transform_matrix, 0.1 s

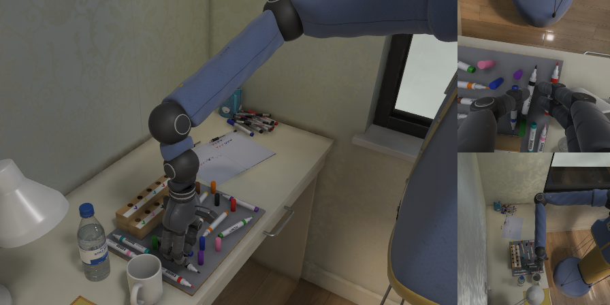R 631 -21 65, 1 0 -100, -2 100 0, 13, tips 0 -18 177, 15 17 178, -15 18 178. Base. Camera 151 670 922, 39 -74 -56, -87 -48 3
matrix: -1.000 -0.023 0.006 0.631 -0.023 1.000 0.002 -0.021 -0.006 0.002 -1.000 0.065; gripper: 0.013; thumb: 0.000 -0.018 0.177; index: 0.015 0.017 0.178; middle: -0.015 0.018 0.178
base: 0.000 0.000 0.000

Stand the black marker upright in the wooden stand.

matrix: -1.000 -0.004 0.005 0.631 -0.004 1.000 0.002 -0.021 -0.005 0.002 -1.000 0.063; thumb: 0.000 -0.019 0.177; middle: -0.015 0.017 0.178
